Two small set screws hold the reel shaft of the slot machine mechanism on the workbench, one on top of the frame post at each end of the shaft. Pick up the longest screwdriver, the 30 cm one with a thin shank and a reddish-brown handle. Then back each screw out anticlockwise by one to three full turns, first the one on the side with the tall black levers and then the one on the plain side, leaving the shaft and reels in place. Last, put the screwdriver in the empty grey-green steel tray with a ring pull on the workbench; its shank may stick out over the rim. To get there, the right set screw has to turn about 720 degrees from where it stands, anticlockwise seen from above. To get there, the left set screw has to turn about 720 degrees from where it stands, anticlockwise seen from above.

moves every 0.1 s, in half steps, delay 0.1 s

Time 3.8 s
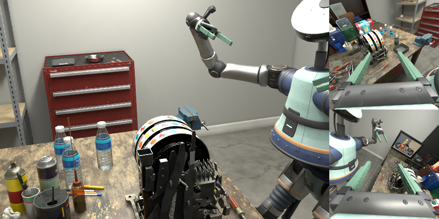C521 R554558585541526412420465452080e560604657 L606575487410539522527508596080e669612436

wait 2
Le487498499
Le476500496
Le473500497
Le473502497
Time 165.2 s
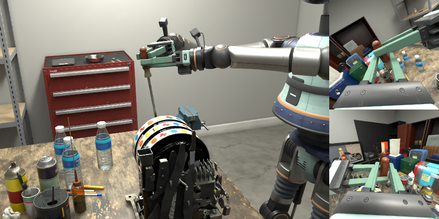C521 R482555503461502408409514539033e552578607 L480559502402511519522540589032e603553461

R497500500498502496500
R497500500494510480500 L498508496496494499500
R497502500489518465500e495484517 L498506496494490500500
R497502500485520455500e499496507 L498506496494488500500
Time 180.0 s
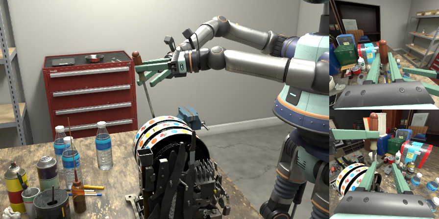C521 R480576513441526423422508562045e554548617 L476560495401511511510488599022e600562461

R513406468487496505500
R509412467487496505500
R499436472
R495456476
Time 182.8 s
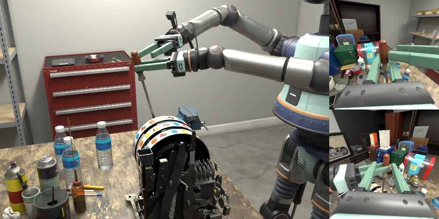C521 R481554504443516420420511559045e561536607 L475560496401512511509488599022e600561462

R468508467 L501506496
R475506468
R484504476
R488504486
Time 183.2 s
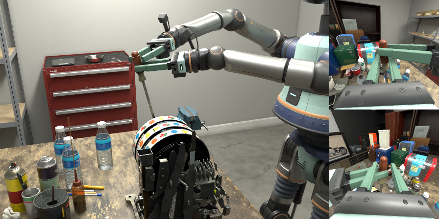C521 R475555498443516419420511559040e564539593 L476560495401511511509487599022e600562462

hold
hold
hold
R500500500500500500460
hold
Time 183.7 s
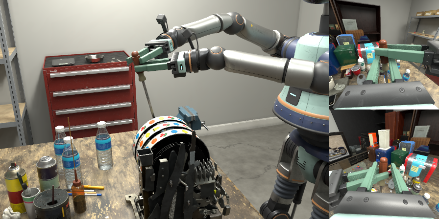C521 R474556497443516419420511559040e563542590 L476560495401511511509487599022e600562462

hold
hold
L500506500
R496500502
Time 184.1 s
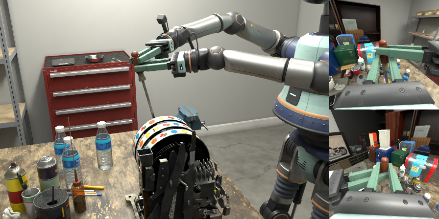C521 R475556496443516419420511559022e564542590 L476560495401511511509488599022e600562462

hold
R499502501
R499504501e495504509
Re495504506
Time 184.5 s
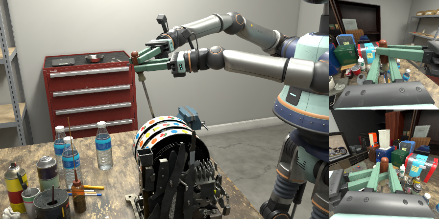C521 R475556497443516419420511559022e563542591 L476560495401512511509488599022e600562462

hold
hold
hold
R505502515489480500500 L505504513489480500500e490506513
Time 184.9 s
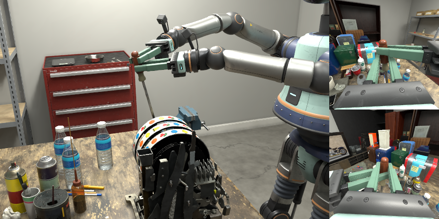C521 R475556497443516419420511559022e563542591 L476560495401511511509488599022e600562462

R514498532477460501500 L511502527476460502500e471506536
R516496550470450505500 L513502542470452505500e463492556
R518496550472452506500 L515504542472454506500e464466570
R514498532482468505500 L515504522482470505500e476468552
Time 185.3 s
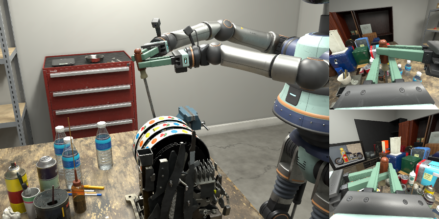C521 R477555504466500406407516534023e556550601 L477560502402508483483504598022e595562469

R507500513 L509504505e492484520
Le499494504
R503502500
hold
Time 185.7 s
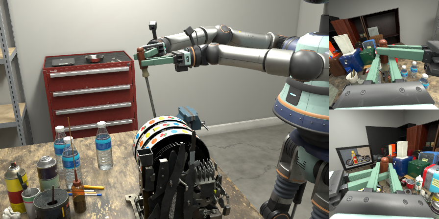C521 R479555506474495403404516524022e554555602 L479559504403505475475508597022e592557476

hold
R503502494504504501500 L505504489504500498500
R507504487507508501500 L508504483506506500516
R508506483509508503500 L509504479508506500500
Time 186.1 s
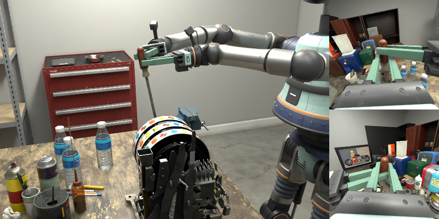C521 R479555506472496404405515527022e554554603 L479559504403505477477507597023e593557475

R509506481510504504500 L507500481510506501500e516492477
R507508487 L501498493507520501500e523486470
L500500500507536501500
L500502503507544501500e530528451
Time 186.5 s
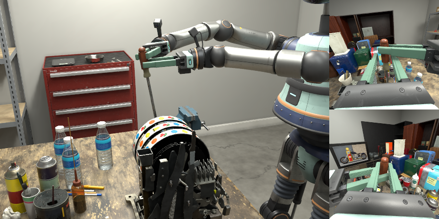C521 R480554503468500405406513531022e555550603 L480559501401505489489501599038e597557468

L500502503507550504500e526544455
L499504504507554504500e524534465
L502506507507556504500
R503508497 L502504507510554504500
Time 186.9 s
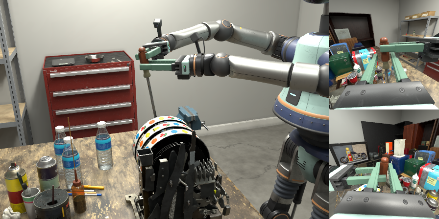C521 R480554503468500405406513531022e555550603 L480560502404502527526496596038e603563459

L501502501511554505500e485450530
L503500503510550504500
L503496503507542501500
L502502504504536498500
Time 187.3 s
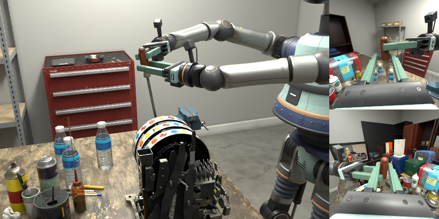C521 R480554503468500405406513531022e555550603 L480560502420495560560492579038e600556464

L502502504504526498500
hold
L501500499500502500500
hold
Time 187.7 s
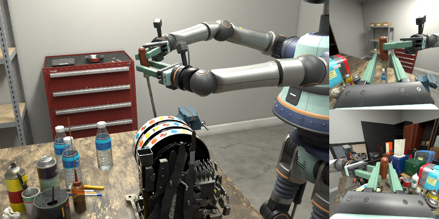C521 R480554503468500405406513531022e555550603 L481560503430495571572490569038e593561473

L499500499
hold
hold
L497502500
hold
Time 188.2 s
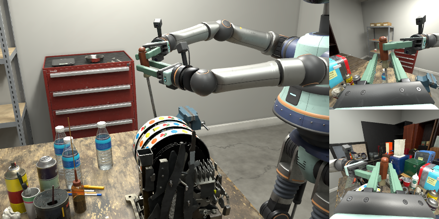C521 R480554503468500405406513531022e555550603 L481560503430495571571490569038e593560473

hold
L499500499
hold
hold
R501508496500492500500 L497502503
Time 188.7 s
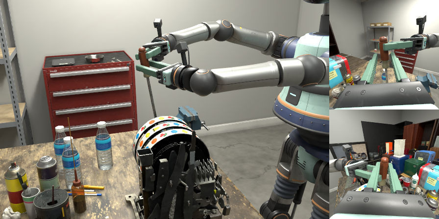C521 R480554503468500405406513531022e555550603 L481560503430495571571490569038e593561473

R503510497500486500500 L496500504500498500462
hold
hold
R504508496501496501500
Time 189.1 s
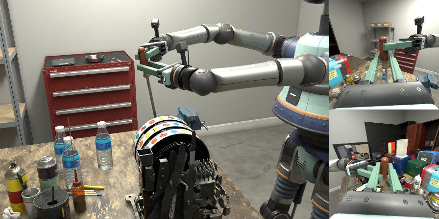C521 R480554503473499404405513527022e555553600 L480560504429495571571490570023e593560473

hold
hold
hold
L499506499
R503504497501498501515 L499508499
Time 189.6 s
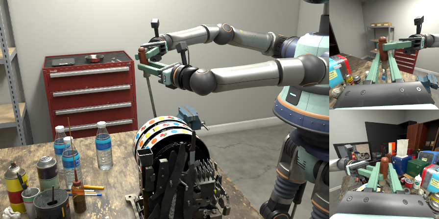C521 R480554503474499404404513526022e555553600 L480560503430495571571490570022e593560473

L499510499
R501502499501500499500
R501498499500502500500
hold
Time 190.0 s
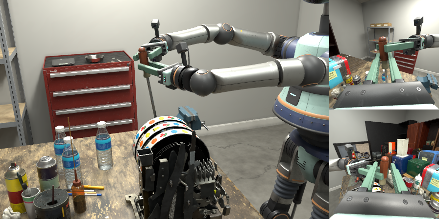C521 R480555503473500404404513526037e556553600 L481560503430494571571490570022e593561473

hold
hold
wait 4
R497502497
hold
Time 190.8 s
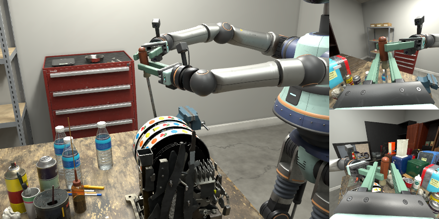C521 R480554503473500404404512527037e556552600 L481559503430494571571490570022e593561473

hold
R499500501
hold
R497500500500504500500
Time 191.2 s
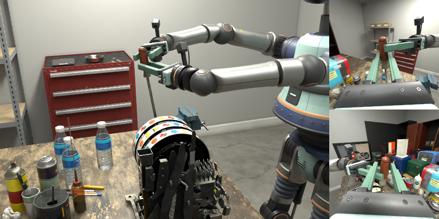C521 R480554503473500404404512527037e556553600 L481559503430494571571490570022e593561473

R496500499503516500500
R496498499504532498500e499468548
R497496500506538500500
R500498500506534500500
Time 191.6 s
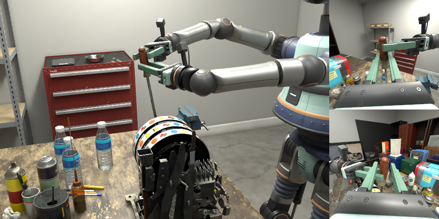C521 R480554503458502409410512542037e555549605 L481559503430494571571490570022e593561473

R499504499506530500500
R497504500506530500500
R493500504504530501500
R493498504504538501500e497538480
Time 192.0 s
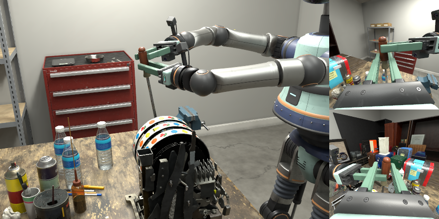C521 R480555503439505421422510562037e552557611 L481559503430494571571490570022e593561473

R493500502506552500500e507512455
R494500500506560500500
R496502502508562500500e530476413
R496504504508558500500e541460404
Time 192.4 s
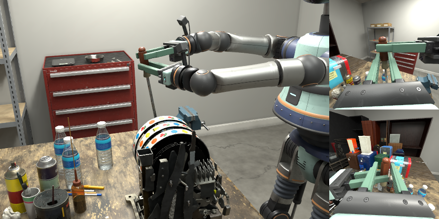C521 R479555503414508450450507586037e553561602 L481559503430494571571490570022e593561473

R497500506506550500500e548462405
R499502504504536498500
R499500501
hold
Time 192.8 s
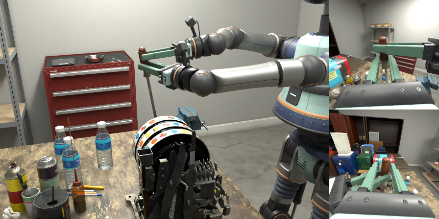C521 R479554504403510480480503598037e562555584 L481559503430494571571490570022e593561473

R497500503500500500500 L497512503
hold
R499502499500492500500e493488519
R496502502497480500500e480478547
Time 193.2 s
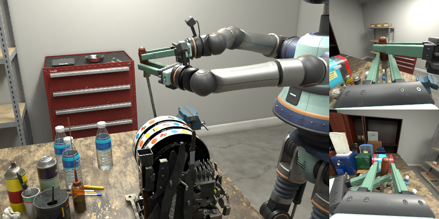C521 R479554504403509479480503598037e563555583 L481559503430494571571490570022e593561473

R495502506497478500500
hold
R500502497500496500462
hold
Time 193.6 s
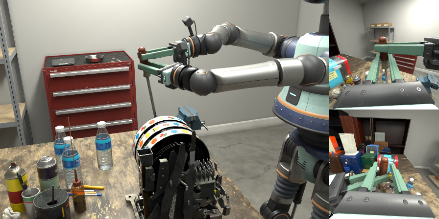C521 R478554505406509468469504595037e559552591 L481559503430494571571490570022e593560473

hold
hold
hold
hold
R500504500e503492500
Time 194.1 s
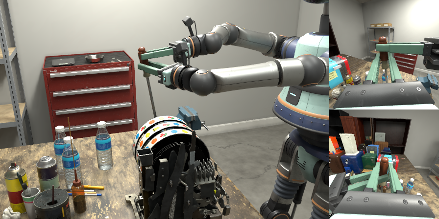C521 R478554505406509468468504595023e559552591 L480559503430494571571490570022e593561473

R500508500e504490498 L497510500
R500512500e501496499 L497508500499500499512
hold
hold
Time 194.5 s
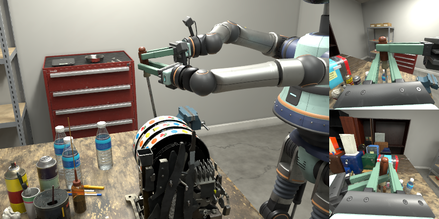C521 R478554505405508469469505595023e560550591 L481560504430494571571491570026e592561473

hold
R500512497503506497500 L499500499
R497512497504520498500 L499498499
R500512497504522498500 L499496499
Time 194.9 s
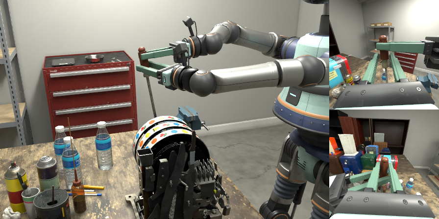C521 R478554505405508471471504596023e560551590 L480560504430495571571490570034e592561473

R503512497504512498500
hold
R499510501500500497500
hold
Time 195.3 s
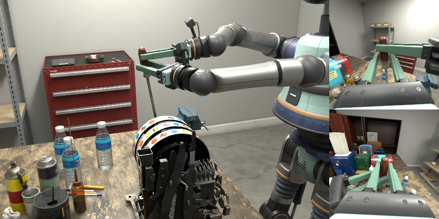C521 R478554505402508481481503598023e563552583 L480560503430495571571490570034e592561474

R500510497
hold
hold
R501510496500494497500
R501510496500488497500 L499500499500500500466
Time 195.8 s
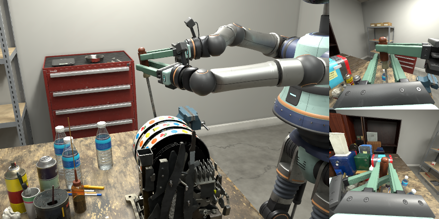C521 R478554506402508481481503598023e563552583 L480560503430495571571490570034e592561474

hold
L499502501
R501510496501498499500
hold
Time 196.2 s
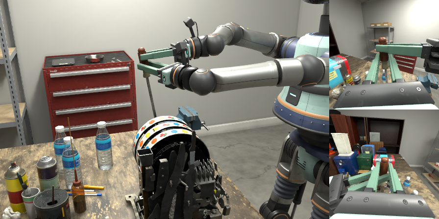C521 R478555505403508477477504597023e562551586 L480559504430495571571490570023e592561474

R501508499 L499506499
R497508497500494497500 L496508499499496499500
R484510499495478490500 L482512502494480492500
R470512502491460483500 L468516505488462486500
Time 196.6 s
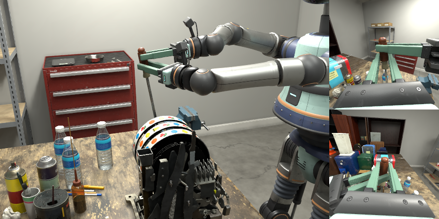C521 R477555505404509474474504596023e562551586 L480559503428495569569490572023e593560473

R468512502488452483500 L465518505485454483500
R474512498487454488500 L472518501485454486500
R479512494488454489500 L477518495486454489500
R483508495490460490500 L482518496486460492500
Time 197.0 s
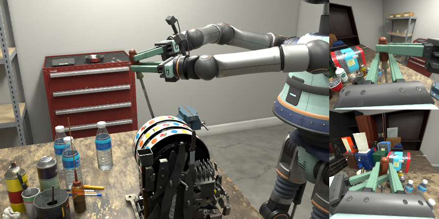C521 R471557506419515444446516583025e556553600 L473561504410508542542491590025e597551470

R489504497493476496500 L489514497491478495500
L497512497
hold
hold
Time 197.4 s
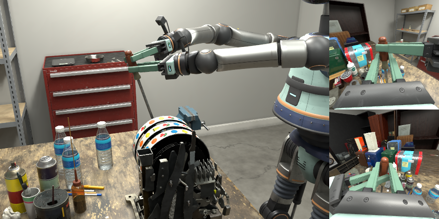C521 R469557506428515432435521573025e554554603 L471562504405512530529493595025e597548472

R507504498503508503500 L507506498500508500500
R513504498506518505500 L513502498503516503515
L510502495503512503500
R504506496503504500500 L503500497501504501500
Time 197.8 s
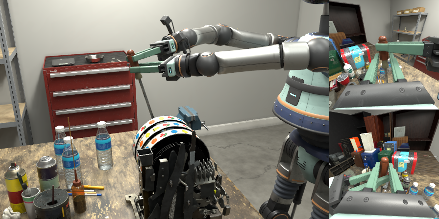C521 R471557505422514439441517579025e554554603 L473562503407510536536492593034e598549470

R500508500501500499500
R504508498 L501498501499504501500
R517504497503500506500 L513492498492518514500
R529502492503500511500 L524484498484534529500
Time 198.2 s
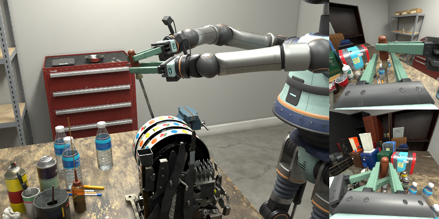C521 R471556505421514440442516580025e554554602 L473562504409508540539494592040e598550469

R532502492505500513500 L528486496478542537500
R531502493503498511500 L525488499476542540500
R523506497502498507500 L518494501478534535500
R513508498 L511498503482524527500
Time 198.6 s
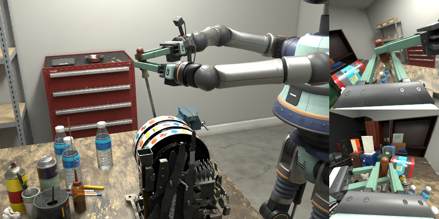C521 R478555504420507440441509580025e554556605 L479559503423495564561522576040e597558468

L504498501491514516500
L500500500
L500500500
hold
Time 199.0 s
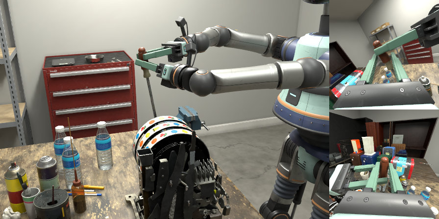C521 R479555504420506440441508580025e553556606 L480558503430492571565533568040e593562473

hold
R501510499501496499500
L500500500500500500460
R501510499501496499500
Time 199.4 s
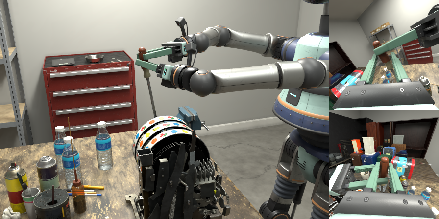C521 R479555504421506440440508580025e553556606 L480558503430492571565533569040e593562472

hold
hold
hold
R499508499 L499506501
R499506499503500497515 L500508500497498503500
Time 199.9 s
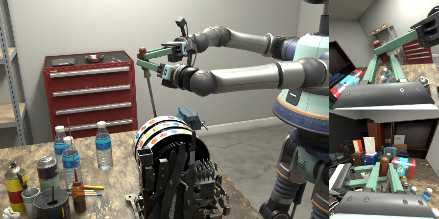C521 R479555504421505439439508579025e553557607 L481558503430492571565532569033e593562472

L499510501
hold
hold
hold
